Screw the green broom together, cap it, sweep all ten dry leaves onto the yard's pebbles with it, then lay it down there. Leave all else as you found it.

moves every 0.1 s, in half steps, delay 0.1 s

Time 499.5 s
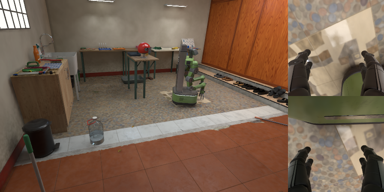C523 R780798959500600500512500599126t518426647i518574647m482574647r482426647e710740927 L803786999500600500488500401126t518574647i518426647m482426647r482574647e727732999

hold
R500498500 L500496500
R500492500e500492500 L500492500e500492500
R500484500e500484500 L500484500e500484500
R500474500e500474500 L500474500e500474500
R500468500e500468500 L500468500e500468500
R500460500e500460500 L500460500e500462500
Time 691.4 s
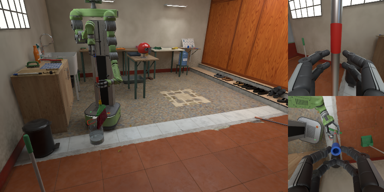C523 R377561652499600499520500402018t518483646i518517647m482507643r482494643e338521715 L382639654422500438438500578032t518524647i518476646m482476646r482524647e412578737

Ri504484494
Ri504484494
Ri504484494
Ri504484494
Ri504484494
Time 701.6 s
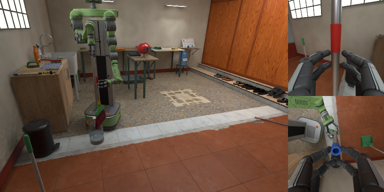C523 R377561652499600499520500402018t518483646i518517647m482507643r482494643e338521715 L382639655422500438438500578027t518521646i518479646m482479646r482522647e412578738

Ri506484493 Lt500489496i500517494m500517494r500482493
Ri506484493 L499498502t500499499i500502499m500502499r500497499
Ri506484494 Lt500494498i500510497m500510497r500489496
Ri506484494 Lt500489496i500517494m500517494r500482493
Ri506484494 Lt500485494i500522491m500522491r500477490
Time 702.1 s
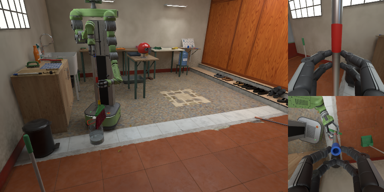C523 R377561652499600499520500402018t518483646i518517647m482507643r482494643e338521715 L382639655422500438438500578018t518517645i518484645m482484645r482517646e412578738

Ri506484493 Li500520491m500520491
Ri506484493 Lt500488496i500518493m500518493r500480492
Ri506484494 Lt500489496i500517493m500516493r500482493
Ri506484494 Lt500490497i500515494m500515494r500483494
R498498503t500508497i503488496m500496499r500504499 Lt500492497i500514495m500513495r500485495
Rt500502499i501496499m500499500r500501500 Li500512495m500512495r500486495
Rt500499500i500501500m500501500r500499500 Lt500493497i500511496m500511496r500487495
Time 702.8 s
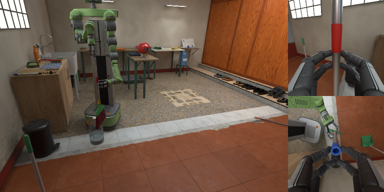C523 R377561652499600499520500402018t518483647i518517647m482507643r482494643e338521715 L382639655422500438438500578017t518517646i518484645m482485645r482517646e412578738

Rt500499500i500501500m500501500r500499500 Li500510497m500510497r500488496
Rt500499500i500502500m500502500r500498500 Lt500494498m500509497
Rt500498500i500502500m500503500r500497500
Rt500494500i500506500m500509501r500490501 Li500510496m500510496
Rt500494500m500512502r500487502 Lr500489496
Rm500512503r500487503
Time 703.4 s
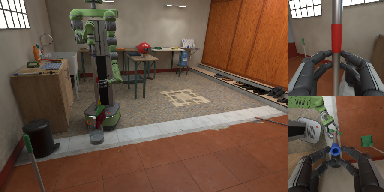C523 R377561652499600499520500402026t518479647i518521647m482511644r482489643e338521715 L382639655422500438438500578017t518517646i518484646m482484646r482517646e412578738

Rt500499500m500508502
Rm500505501r500495501
hold
R498500503500500497500r500498500
R498508503500502490500m500501500
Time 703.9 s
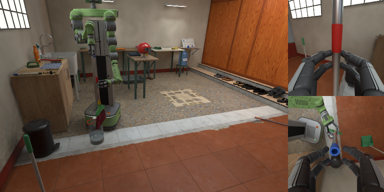C523 R377561652499600499520500402034t518475647i518525647m482524646r482476646e338521715 L382639655422500438438500578017t518517646i518484645m482484646r482517646e412578738

R495520504501504481500e475520507
R491538506502504467500
R489552505502506452500
R489560505504508444500
R492562504503510441500
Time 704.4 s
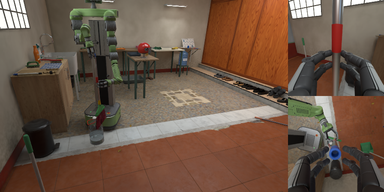C523 R377569653521598500516497401034t518475647i518525647m482525646r482475646e330530719 L382639655422500438438500578017t518517646i518484645m482484646r482517646e412578738

R494564505501510440500
R495566507500510441500
R497566505502510442500
R497566505503510441500
R499566504503508441500
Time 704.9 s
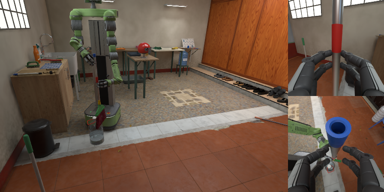C523 R377584653567574498505494400034t518475647i518525647m482525646r482475646e316550728 L382639655422500438438500578017t518517646i518484645m482484646r482517646e412578738

R501566506501508440500
R503566507501510440500
R503564507502510442500
R504562505501510444500
R505556503501510447500
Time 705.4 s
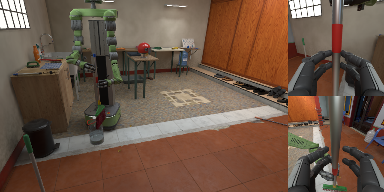C523 R379600654595531494494497400034t518475647i518525647m482525646r482475646e310563733 L382639655422500438438500578017t518517646i518484645m482484646r482517646e412578738

R503542502502508460500
R503524502500504473500
R502510504499502487500
hold
hold
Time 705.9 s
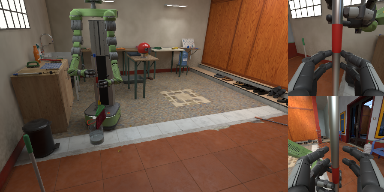C523 R380609654599500488488501401034t518475647i518525647m482525646r482475646e310566725 L382639655422500438438500578017t518517646i518484645m482484646r482517646e412578738

hold
hold
hold
R500498500
hold
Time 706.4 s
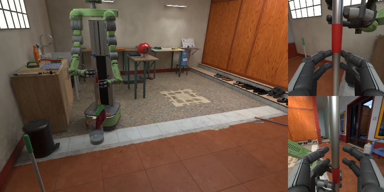C523 R380609654599501488488501401034t518475647i518525647m482525646r482475646e310566725 L382639655422500438438500578017t518517646i518484645m482484646r482517646e412578737

hold
hold
R497498505500500497500
R497500505t500504499i500496499m500498500r500502500
R497500505500500497500t500506499i500494499m500496500r500504500
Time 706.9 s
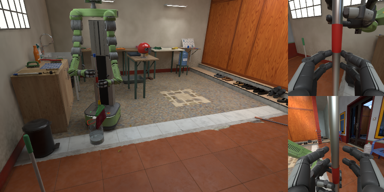C523 R380609654599500488488501401034t518475647i518525647m482525646r482475646e310566725 L382639655422500438438500578017t518517646i518484645m482484646r482517646e412578738

Rt500505500i500494500r500504500
Rt500504500i500495500m500496500r500504500
Rt500504500i500495500m500496500r500504500
Rt500505500i500495500m500496500r500504500
Rt500499500i500499500m500496500r500504500
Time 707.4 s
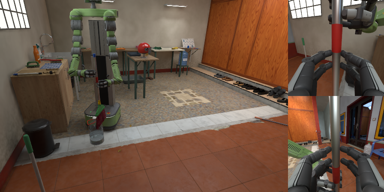C523 R380609654599499488488501401019t518482647i518518647m482519646r482481646e310566725 L382639655422500438438500578017t518517646i518484645m482484645r482517646e412578737

Rt500499500m500496500r500504500
Rt500501499i500498499m500501500r500501500
Rt500512496i500484494m500487495r500514495
Rt500522491i500470486m500473487r500528486
Rt500527486i500462477m500464479r500537478
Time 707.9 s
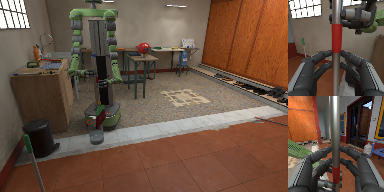C523 R380609654599499488488501401016t518484646i518516646m482516646r482483646e310566725 L382639655422500438438500578017t518517646i518484646m482484645r482517646e412578737

Rr500536479 Lt500492497i500513495m500513495r500485494
Ri500463478 Lt500483493i500524489m500524489r500474488
Rr500535480 Lt500476488i500533481m500533481r500465480
Li500533481m500534481
Li500533481
hold
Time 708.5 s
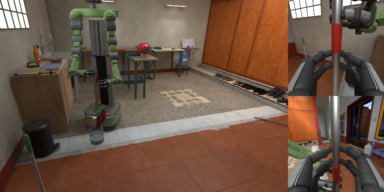C523 R380609654599499488488501401015t518485646i518515646m482515646r482484646e310566724 L382639655422500438438500578015t518515645i518485645m482485645r482515645e412578738

hold
Lt500488495i500518492m500518492r500481492
Lt500501500i500501500m500501500r500499500
Li500499500m500499500r500501500
Lt500501500i500499500m500499500r500501500
Lt500501500i500499500m500499500r500501500
hold
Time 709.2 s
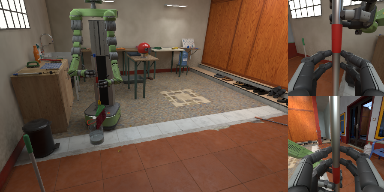C523 R380609654599499488488501401015t518485646i518515646m482515646r482484646e310566724 L382639655422500438438500578020t518518646i518482646m482483646r482518646e412578738

L500498503r500500499
L502498504
L504498505t500497501i500503501m500503501r500496501
Lr500502501
Lt500501501i500504501m500504501
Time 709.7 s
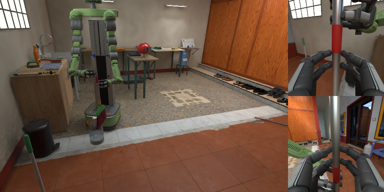C523 R380609654599499488488501401015t518485646i518515646m482515646r482484646e310566724 L383639655422500438438500578021t518519646i518482646m482482646r482518646e412578738

Lt500495498i500507497m500508497r500492497
Lt500483493i500521490m500521490r500476491
Lt500474486i500532481m500532481r500465481
Lt500473486i500534480m500534480r500464480
Li500534480m500534480
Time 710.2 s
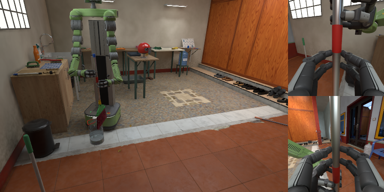C523 R380609654599499488488501401015t518485646i518516646m482515646r482484646e310566724 L383639655422500438438500578016t518517646i518485646m482485646r482516646e412578738

Lt500475487r500466482
hold
hold
R498498503500508500500
R498498503500518500500
R498498506499528502500
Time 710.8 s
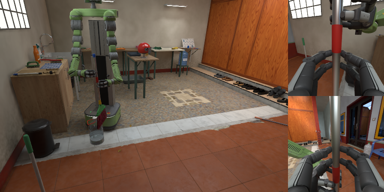C523 R380609654599499487487501401015t518485646i518516646m482515646r482484646e310566726 L383639655422500438438500578015t518516646i518485646m482485646r482516645e412578738

R500496507499534502500
R500496510500536500500i500462476m500466480
R500496507500538500500
R501498506500538500500
R501498506500538500500t501523488r500534481 Li500536479m500535479r500468483
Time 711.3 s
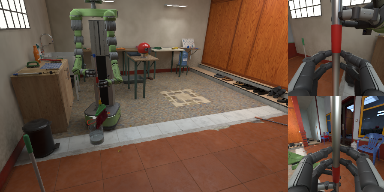C523 R380609655592500460460502408014t518486645i518516646m482515646r482485645e310572746 L383639655421500438438500579015t518515645i518484646m482485646r482515645e412578737

R501498506500538500500
R500496507500538500500 Lt500478489i500537477m500537477r500469485
R499496504500532500500
R499498504500522500500 Li500539476m500538476r500471486
R499498502500508500500
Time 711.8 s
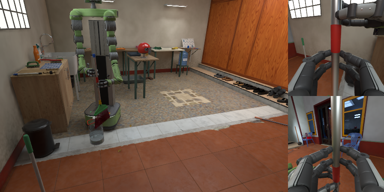C523 R380609655575501434434502425013t519487644i518516647m482515646r482485645e308574761 L383639655421500438438500579015t518513644i518483647m482483647r482514644e412578737

R497498500500494500500t500522490i500460475m500465479r500532483
R497496498498486499500
R496498499498486499500
R497498500500492500500 Lt500479490i500539475m500538475r500471487
hold
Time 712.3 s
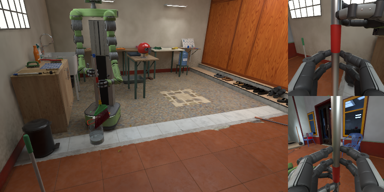C523 R380609655578500438438502422013t518487645i518516647m482515646r482486645e308574759 L383639655421500438438500579015t518514644i518483647m482483647r482514644e412578737

R498496503500500500500
hold
hold
hold
R499498502 Lt500484493i500531483m500531483r500478491
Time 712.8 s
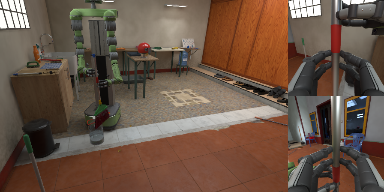C523 R380609655579500439439502421013t518487645i518516647m482515646r482486645e308574758 L383639655421500438438500579015t518514645i518483647m482484647r482514644e412578738

Lt500494498i500512496m500511496r500492498
Lt500501500i500499500m500499500r500500501
Lt500501500i500499500m500499500r500501500
Lt500502500i500499500m500499500r500502500
Lt500502500i500499499m500499499r500502499
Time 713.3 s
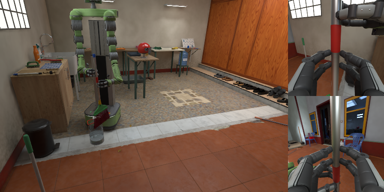C523 R380609655579500439439502421013t518486645i518515646m482515646r482485645e308574758 L383639655422500438438500578020t518516645i518481648m482481648r482516645e412578738

Lt500504500i500497499m500497499r500503500
Lr500503500
Lt500501500r500502500
Li500497500m500497500
Lt500504501i500496500m500496500r500504501
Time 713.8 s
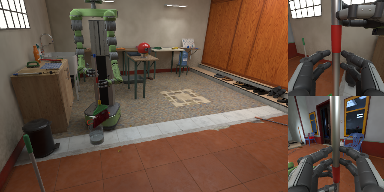C523 R380609655579500439439502421013t518485646i518515646m482514645r482485646e308574758 L383639655422500438438500578026t518519645i518478647m482478647r482520645e412578738

L506498509t500509502i500492500m500492500r500509502
L516498516t500509502i500494500
L532498528t500506501r500506501
L543494536t500503500r500503500
R499498502500498500500 L543480533500504500500
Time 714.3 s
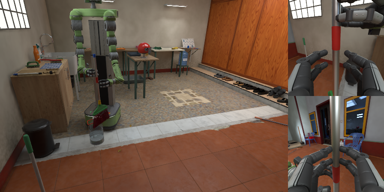C523 R380609655579500439439502421013t518485646i518515646m482514645r482485646e308574758 L388639659422500438438500578043t518529647i518470647m482470647r482528647e413578740

R499500502500496500500 L535462523500508500500
R498504499498490499500 L525438510500514500500
R497508500497484500500 L514420500500518500500
R496508499497478500500 L507408493497520500500
R497510500499476502500 L507406490499520502500
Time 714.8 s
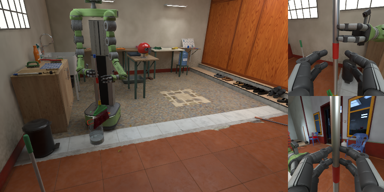C523 R380611655584500446446501416013t518485646i518515646m482514645r482485646e309574755 L395625662416501446446500584044t518530647i518470647m482470647r482529647e411579746

R498512499499476502500 L507404490499520502500
R498512499499476502500 L507402490499522502500
R498512499499476502500 L504404491499522502500
R498512499499476502500 L503408490499520502500
R498512499497478500500 L493416490499516502500
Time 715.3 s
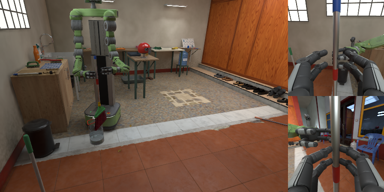C523 R380614655594500465465499406013t518485646i518515646m482514645r482485646e310572742 L396601660408501462462499592044t518530647i518470647m482470647r482530647e412577745

R497514500497478500500 L481426489499512502500
R497520500499482502500t500524488i500462475m500467481 L467444488
R497524500499488502500 L457462489
R500522503 L452478488
R500516503 L454488489
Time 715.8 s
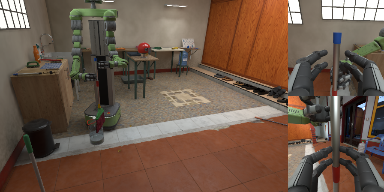C523 R380620655598500479479498402013t518485646i518514646m482514645r482484646e311568725 L389587657405500468468499595044t518530647i518470647m482470647r482530647e411575743

L466496493
L478498496
R498498503 L488498499
hold
hold
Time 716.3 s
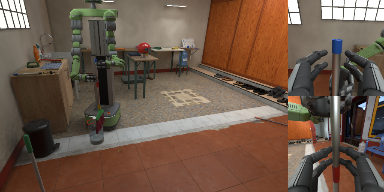C523 R380622655598501479479498402013t518485646i518514646m482514645r482484646e312566721 L383586655405500468468500595044t518530647i518470647m482470647r482530647e409575744

hold
hold
hold
hold
hold
L502500504498500499500t500495500i500506500m500505500r500495500
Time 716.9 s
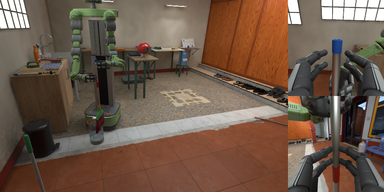C523 R380622655598501479479498402013t518485646i518514646m482514645r482484646e311566721 L383586654405500468468500595044t518530647i518470647m482470647r482530647e409575744

L504502505
Lt500495500i500506500m500505500r500495500
Lt500495500i500506500m500505500r500495500
L499498504t500495500i500506500m500505500r500495500
Lt500495500i500506500m500505500r500495500
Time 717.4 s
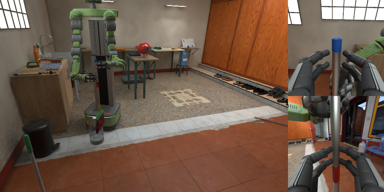C523 R380622655598501479479498402013t518485646i518514646m482514645r482484646e311566721 L384586655405500468468500595031t518524647i518477647m482475647r482524647e410575744

Lt500495500i500506500m500505500r500495500
L499498502t500495500i500506500m500505500r500495500
Lt500495500i500503500m500505500r500495500
Lt500500499i500501499m500506500r500499500
Rt500525487m501468482 Lt500494497i500511496m500508497r500492497
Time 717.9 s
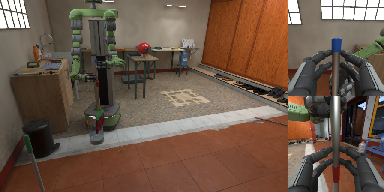C523 R380622655598501479479498402013t518485646i518515646m482514645r482484646e311566721 L384586655405500468468500595019t518517647i518483648m482482647r482518647e410575744

Lt500484493i500525488m500522490r500478490
Lt500474488i500536480m500533481r500465481
Lt500472486i500538478m500536479r500463479
Lm500535479
Li500538478
R498496503
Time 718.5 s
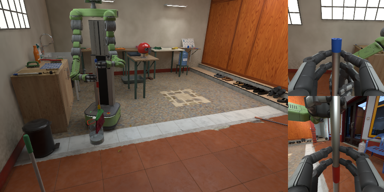C523 R380622655598501479479497402013t518485646i518514646m482514645r482484646e312566721 L384586655405500468468500595015t518515646i518485646m482485646r482516646e410575744

hold
hold
hold
hold
B500499501
B501491511
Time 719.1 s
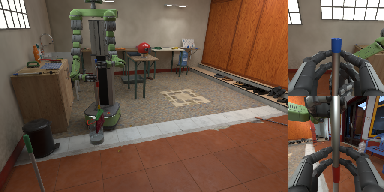C523 R380622655598501479479498402013t518485646i518514646m482514645r482484646e311566722 L384586655405500468468500595015t518515646i518485646m482485646r482516646e410575744

B503476527
B505462543
B506455549
B505459544
B503472530
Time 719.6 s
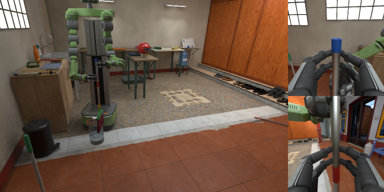C523 R379622658600501491491498400013t518485646i518514646m482514645r482484646e305566717 L383586659410500457457500590015t518515646i518485646m482485646r482516646e400575749

hold
hold
hold
hold
hold
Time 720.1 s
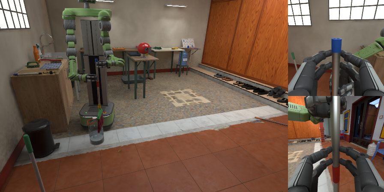C523 R381622659600501495495498400013t518485646i518514646m482514645r482484646e301566714 L384587659411499453453500589015t518515646i518485646m482485646r482516646e395575751

R486494502
hold
hold
hold
hold
